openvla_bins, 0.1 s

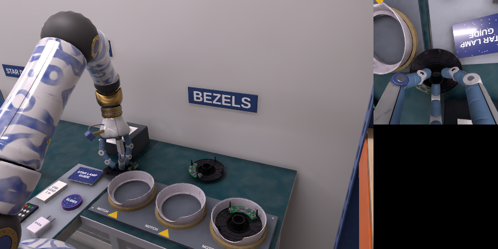R -204 119 919, 9 97 24, -43 -18 88, 23, tips 0 -18 147, 18 10 147, -18 10 147. Base. Camera 557, -6 -88 -47

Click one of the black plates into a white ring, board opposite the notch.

128 128 128 128 128 128 11 128 133 124 123 125 121 134 125 121 128 128 128
